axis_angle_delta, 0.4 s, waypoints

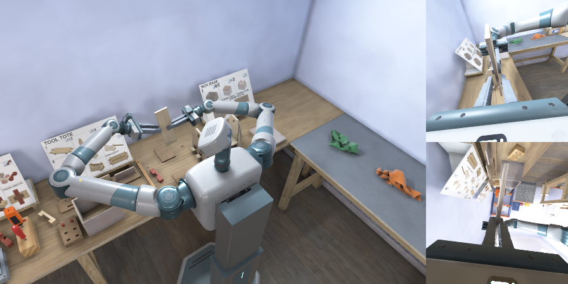R 559 -3 1249, 4 99 -15, -100 4 0, 8. L 562 58 1260, -3 -89 -45, -100 4 -2, 24. Base. Camera -550 476 2342, 57 -40 -71, -55 -83 3

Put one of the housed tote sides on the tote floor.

right position: -0.5 -5.6 -2.0; rotation: -1.00 0.02 0.01 21.5; gripper: 0.0
left position: 1.6 5.3 -0.1; rotation: 0.26 -0.88 -0.41 24.6
base: 0.0 -0.1 0.0
